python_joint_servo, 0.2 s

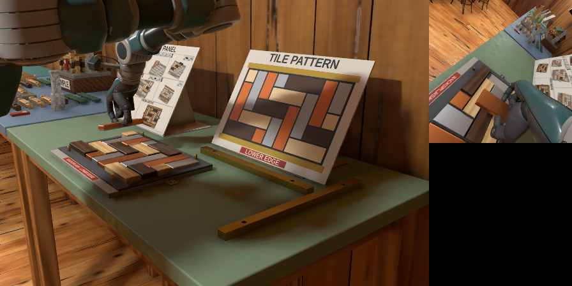R joints 96 22 -110 95 91 -43 7, 519 78 932, -6 -13 -99, 40 90 -15, 20, tips 17 23 107, 17 69 108, 6 46 62, -10 43 56, -22 41 51. Torso joints 716. Base. Camera -379 -698 1232, 84 46 -29, 47 -88 -2
arm.servo_j([1.671, 0.387, -1.925, 1.653, 1.583, -0.752, 0.120])
arm.gripper.move(0.020)
arm.move_thumb(0.017, 0.023, 0.107)
arm.move_index(0.017, 0.069, 0.108)
arm.move_middle(0.006, 0.046, 0.062)
arm.move_ring(-0.010, 0.043, 0.056)
arm.move_little(-0.022, 0.041, 0.051)
torso.move(0.716)
base.move(0.000, 0.000, 0.000)

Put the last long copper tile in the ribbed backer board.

arm.servo_j([1.641, 0.225, -1.901, 1.472, 1.624, -0.779, 0.105])
arm.gripper.move(0.004)
arm.move_thumb(0.017, 0.035, 0.102)
arm.move_index(0.019, 0.056, 0.102)
torso.move(0.717)
